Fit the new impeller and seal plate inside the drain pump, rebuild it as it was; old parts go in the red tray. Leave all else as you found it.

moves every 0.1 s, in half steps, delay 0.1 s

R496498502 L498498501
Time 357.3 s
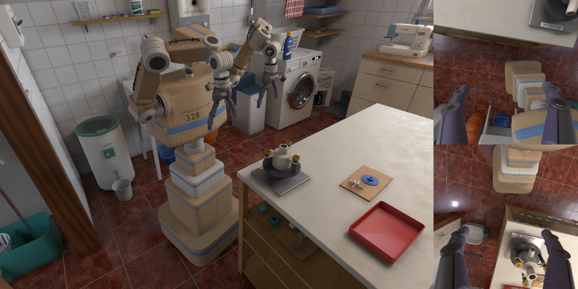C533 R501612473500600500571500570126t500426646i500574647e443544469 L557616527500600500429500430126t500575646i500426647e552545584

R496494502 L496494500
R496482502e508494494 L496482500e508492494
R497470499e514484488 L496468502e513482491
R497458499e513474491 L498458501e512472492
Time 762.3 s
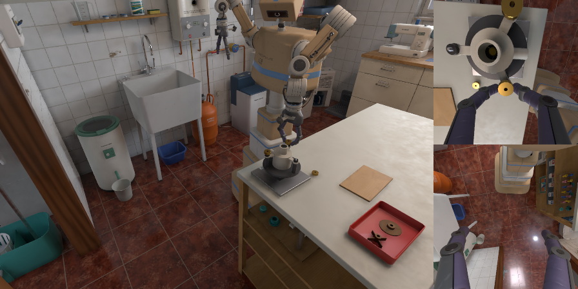C533 R505576604500600500538500408126t500426646i500574647e522511657 L569636466500600500445500583020t500519646i500482646e606529491

L502496503500544500500
L502496503500518500500
hold
hold
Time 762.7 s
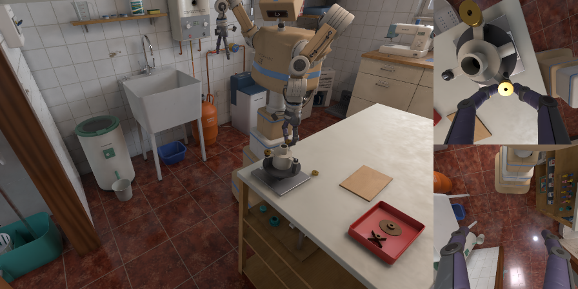C533 R505576604500600500538500408126t500426646i500574647e522511657 L569636465500600500478500598020t500519646i500482646e605528491

Lt500492497i500513496
L502496503500496500500t500498499i500503499
L502496503500478500500t500502500i500499500
L501496502500452500500t500503500i500497500
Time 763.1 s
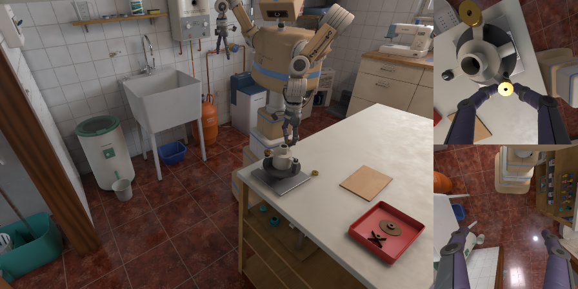C533 R505576604500600500538500408126t500426646i500574647e522511657 L569636465500600500477500597021t500519646i500481646e605528491

L501496502498422501500t500504500i500496500
L500498504498398501500
L500498504500386500500i500497500
L501496502500386500500t500501500
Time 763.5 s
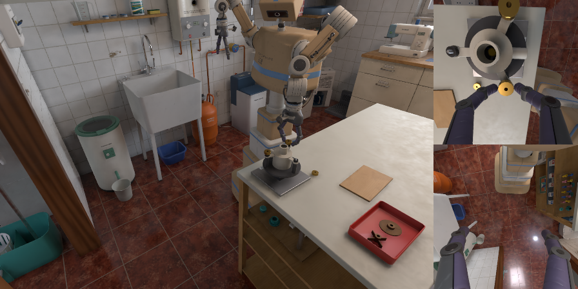C533 R505576604500600500538500408126t500426646i500574647e522511657 L569636466500600500431500573029t500524646i500478647e608530490

L501496502500386500500t500501500
L502496503500386500500i500499500
L502496503500386500500
L502496503500384500500
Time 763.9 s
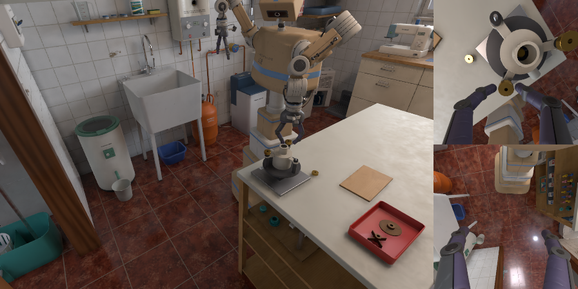C533 R505576604500600500538500408126t500426646i500574647e522511657 L569636465500600500400500498032t500525646i500476647e611534487

L501498502500386500500
L501498502500386500500
L502496503500386500500
L500496504500386500500
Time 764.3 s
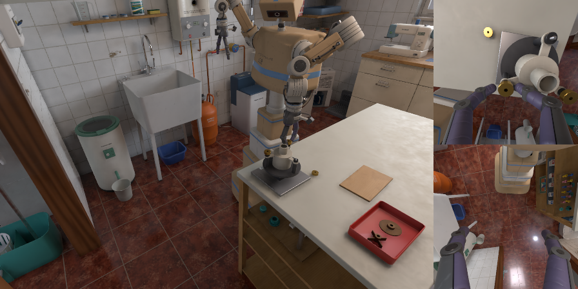C533 R505576604500600500538500408126t500426646i500574647e522511657 L569637465500600500436500423033t500525646i500475647e614538485

L500496504500386500500
L501496502500388500500
L501496502500388500500
L502498503500384500500
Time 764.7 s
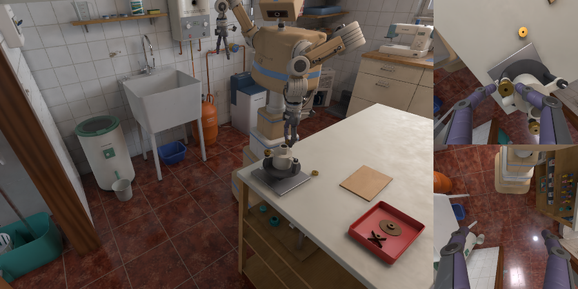C533 R505576604500600500538500408126t500426646i500574647e522511657 L569636465500600500515500401033t500525646i500475647e615541483

L502498503500384500500
L502496503500386500500
L500496504500384500500
L502496503500384500500
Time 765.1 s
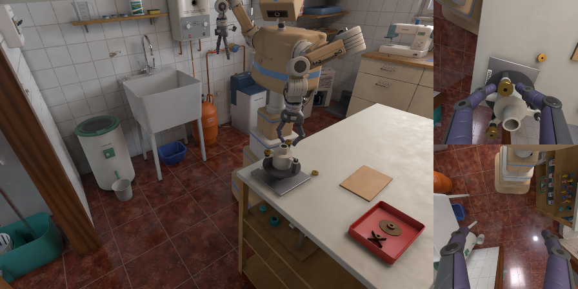C533 R505576604500600500538500408126t500426646i500574647e522511657 L569636465500600500584500445033t500525646i500475647e617545482

L502498503501384502500
L501496502500384500500e499504498
L501496502500386500500
L502496503500390500500
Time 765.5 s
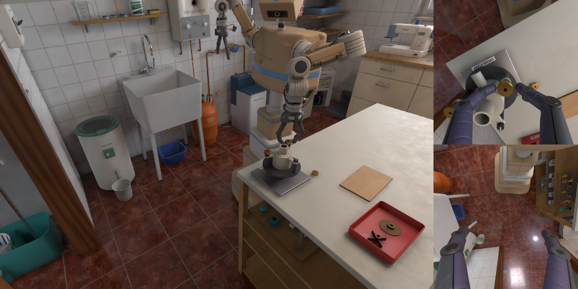C533 R505576604500600500538500408126t500426646i500574647e522511657 L569637466500600500599500517033t500525646i500475647e617547481

L502496503500408500500
L502496503500434500500
L502498503500464500500
hold
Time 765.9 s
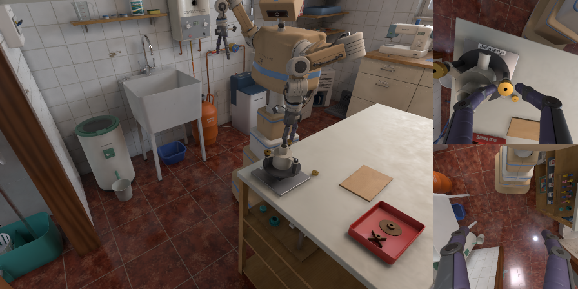C533 R505576604500600500538500408126t500426646i500574647e522511657 L569636466500600500558500581032t500525646i500476646e618548481

hold
Li500498500
Lt500498500i500501500
Lt500496500i500504500
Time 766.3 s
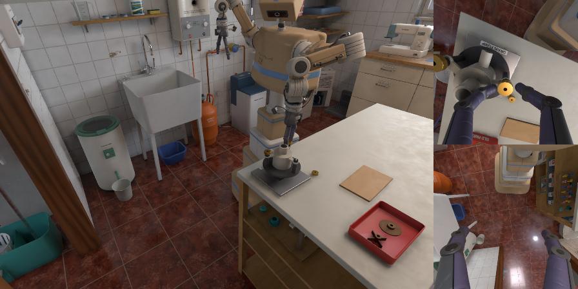C533 R505576604500600500538500408126t500426646i500574647e522511657 L569636465500600500554500584031t500525646i500477646e618548481

Lt500496500
Lt500496500i500504500
Lt500496500i500504500
L500496504500518500500t500499500i500501500e492482505
